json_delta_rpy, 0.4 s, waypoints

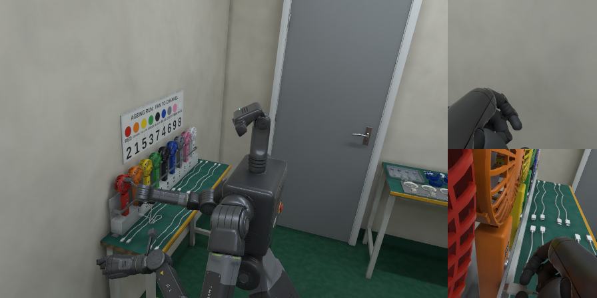R 608 -247 93, 47 -15 -87, -14 -99 9, 2, tips 16 34 107, 19 57 108, 6 45 63, -10 43 56, -22 42 51. L 437 249 163, 67 -33 -66, -66 -67 -34, 12, tips 17 -28 107, 17 -66 108, 7 -44 74, -10 -40 66, -22 -40 59. Base. Camera -197 1015 1023, 27 -88 -38, -94 -32 7

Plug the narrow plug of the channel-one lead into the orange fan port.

{"right": {"position": {"x": 6.4, "y": 0.1, "z": 1.6}, "rotation": {"roll": 2.2, "pitch": -2.0, "yaw": -1.6}, "grip": 0.00, "thumb": {"thumb_x": 3.5, "thumb_y": 19.8, "thumb_z": -12.2}, "index": {"index_x": 3.5, "index_y": -18.9, "index_z": -13.1}, "middle": {"middle_x": 0.0, "middle_y": 0.0, "middle_z": -0.1}, "ring": {"ring_x": -0.2, "ring_y": -0.7, "ring_z": 0.4}, "little": {"little_x": 0.4, "little_y": 0.0, "little_z": 0.0}}, "left": {"position": {"x": -0.4, "y": 0.0, "z": 0.2}, "grip": 0.13, "thumb": {"thumb_x": 0.0, "thumb_y": -0.1, "thumb_z": 0.0}, "index": {"index_x": -0.4, "index_y": 0.3, "index_z": -0.2}, "middle": {"middle_x": 0.0, "middle_y": 0.0, "middle_z": 0.1}, "ring": {"ring_x": 0.0, "ring_y": 0.0, "ring_z": 0.1}, "little": {"little_x": 0.4, "little_y": 0.0, "little_z": -0.7}}}
